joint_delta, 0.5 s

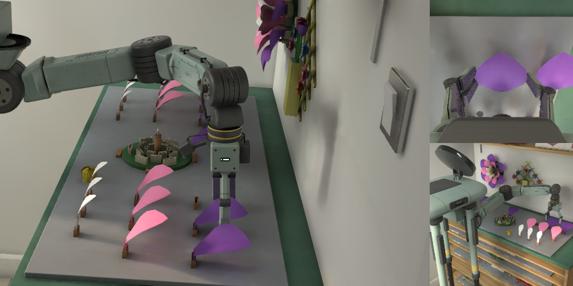R joints -2 105 87 72 -99 -96 -70, 743 -346 74, 8 0 -100, -1 -100 0, 94. Torso joints 574. Base. Camera 668 -1512 695, 4 92 -39, 100 -1 8

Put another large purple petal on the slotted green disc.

R500501499499499498501500 B500500500
